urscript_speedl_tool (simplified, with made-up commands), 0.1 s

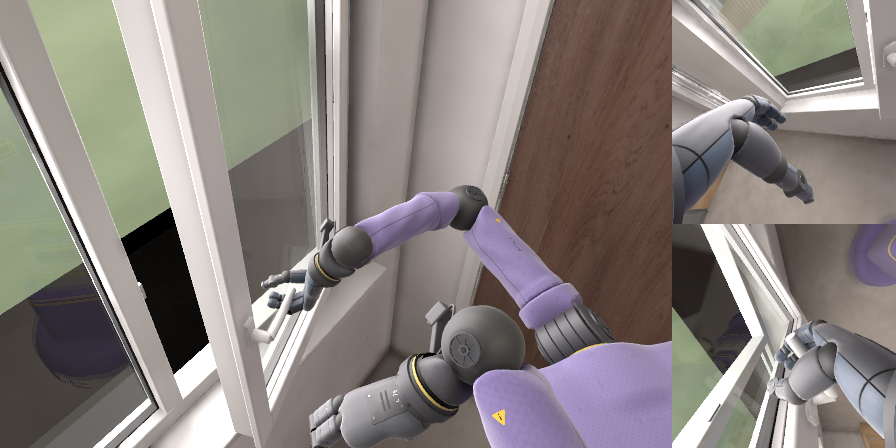R -124 703 624, -98 22 4, 21 98 -5, 23, tips 17 21 105, 26 60 106, 7 60 106. L 31 542 262, 0 100 0, 99 0 15, 83, tips 17 11 104, 26 -92 107, 7 -92 107. Camera 1887, 0 65 76, 100 0 0

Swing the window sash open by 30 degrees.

right: speedl(in_tool([-0.026, 0.032, -0.149, -0.11, -0.22, -0.03]), a=5)
right: rq_move(192)
right: set_thumb([0.000, 0.000, 0.000])
right: set_index([0.000, -0.001, 0.009])
right: set_middle([0.000, -0.003, 0.009])
left: speedl(in_tool([0.000, 0.000, 0.000, 0.00, 0.00, 0.00]), a=5)
left: rq_move(0)
left: set_thumb([0.000, 0.000, 0.000])
left: set_index([0.000, 0.000, 0.000])
left: set_middle([0.000, 0.000, 0.000])
